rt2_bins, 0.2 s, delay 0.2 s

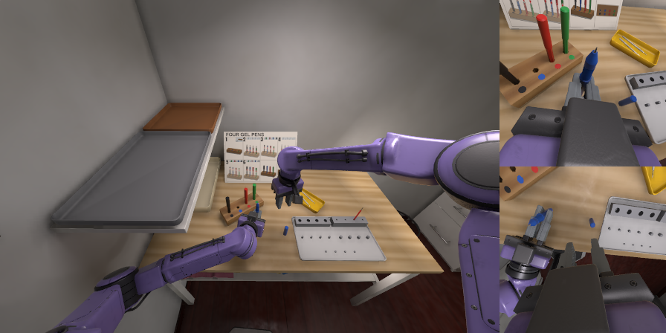R 529 -93 979, 1 0 -100, 37 -93 0, 30. L 545 3 872, 84 -21 -50, -24 -97 0, 11. Base. Camera 134 6 1492, 76 5 -65, 7 -100 0

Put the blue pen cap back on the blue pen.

0 128 124 89 128 128 132 174 128 128 128 128 128 128 254 128 128 128
